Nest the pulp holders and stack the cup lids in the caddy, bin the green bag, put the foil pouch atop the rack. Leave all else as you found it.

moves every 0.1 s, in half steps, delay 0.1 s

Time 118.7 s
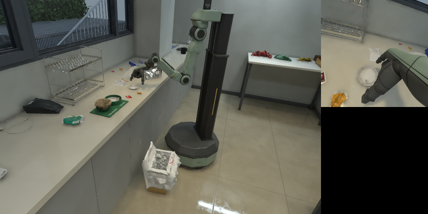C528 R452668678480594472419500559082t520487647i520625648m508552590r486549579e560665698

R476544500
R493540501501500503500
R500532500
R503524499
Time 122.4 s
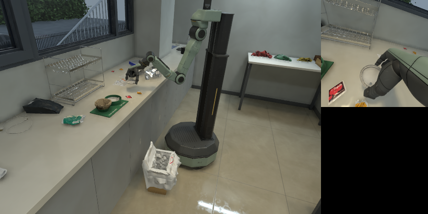C528 R443659660479594473419499559060t519501648i519608650m508553583r486550573e546660689

R477480404
R478494407
R481502421
R487506441
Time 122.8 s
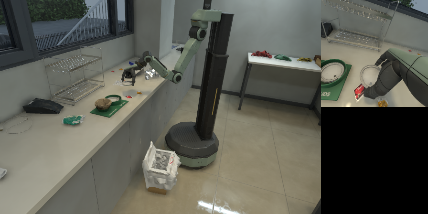C528 R438656638480594473419499559060t519501648i519608650m508553583r486550573e537654677

R490506463t501505501m500500499
R494502480
R498500490
hold
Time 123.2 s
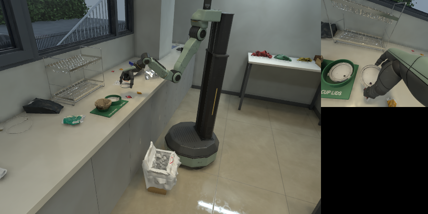C528 R436657631480594473419499559060t520501649i519608650m508553582r486550573e535651673

hold
hold
R483504479
R467506457
R455506440
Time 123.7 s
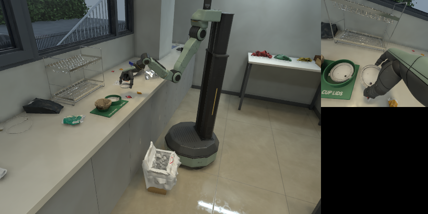C528 R435657629480594473419500559060t520501649i519608650m508553582r486550573e534650671

R447508432
R446506430
R448506430498500499500
R454514437
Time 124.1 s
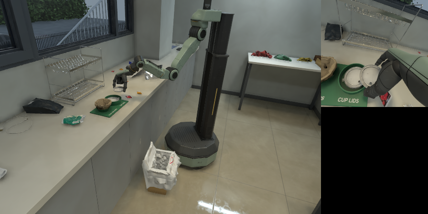C528 R424659614480594473419500559060t520501649i519608650m508553582r486550573e526641662

R460522447
R476528470
R493530490
R500528500
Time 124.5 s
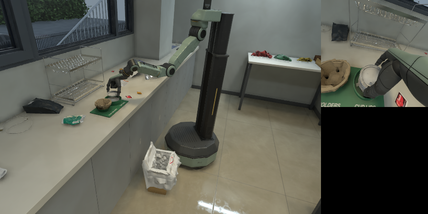C528 R416664603481594473419501559060t520501649i519608650m508553582r486550573e519632656

R501520503
R500514500
R500508500
hold
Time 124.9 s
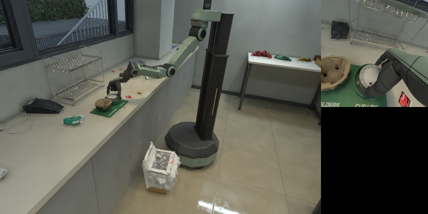C528 R416669603480594472419501559060t520501649i519608650m508553582r486550573e520633656

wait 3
Rt500502500i500498500
Rt499500500i500499500
Rt500499500i500501500
hold
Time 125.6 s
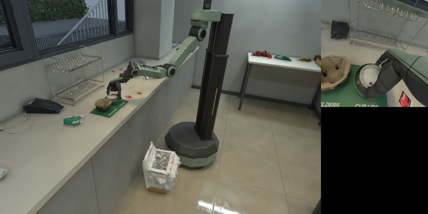C528 R416669603480594472419501559061t520500649i519608650m508553582r486550573e521633656

Rt500499500i500501500
Rt500499500i500502500
Rt500495500i500505500
Rt500492500i500509500m500500504r500499503
Rt500490499i500511499m500500505r500499505
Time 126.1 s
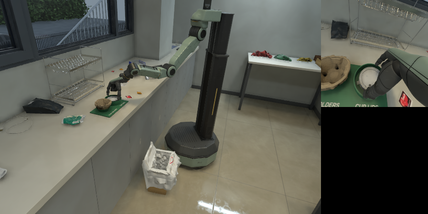C528 R416669603480594472419501559068t520496649i519613650m508553582r486550574e520633656

Rt500493499i500510499m500500505
Rm500500503r500500503
Rm500500502
hold
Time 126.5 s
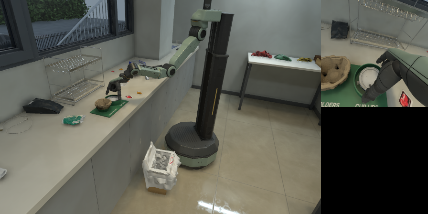C528 R416669603480594472419501559082t519487648i519625648m508552589r486549579e520633656

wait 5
R500470500
R501438507
R507430534501500503500
R513440563500500504500
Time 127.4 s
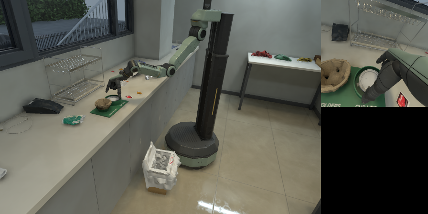C528 R416662603480594472419500559082t519487647i519625648m508553589r486549579e520632656

R516452582500502504500
R518460591500502504500
R519464594500500504500
R519464594502500505500
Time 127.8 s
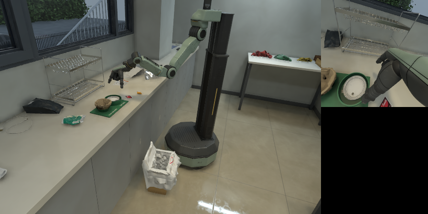C528 R419650620476593472420497560082t519487647i519625648m508553589r486549579e522639664

R519464594502502505500
R519464594502502505500
R519464594502502505500
R519464594
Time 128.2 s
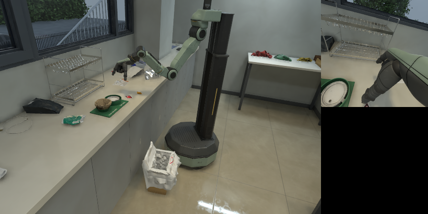C528 R423642641472592473420493560082t519487647i519625648m508553589r486549579e525646674

R519464594501502503500
R518464596502502505500
R519464594502500505500
R517464593502500505500
